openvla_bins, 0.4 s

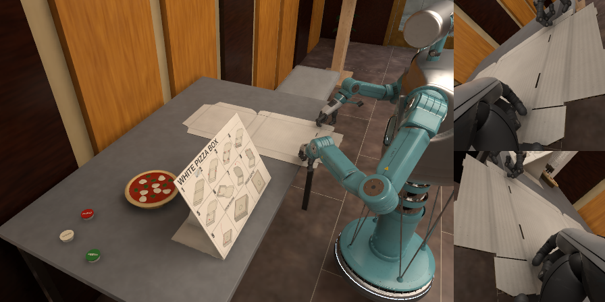R 473 -118 1649, -9 82 56, -91 16 -38, 29, tips 16 16 107, 16 77 108, 6 43 74. L 325 56 1416, -2 74 68, 22 66 -71, 29, tips 15 -17 107, 16 -77 108, 6 -44 75. Base. Camera 885, -2 -81 -59

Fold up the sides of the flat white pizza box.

163 126 130 128 128 128 35 128 129 127 128 128 128 128 128 128 162 125 131 128 128 128 36 128 128 128 128 128 128 128 128 128 128 128 128
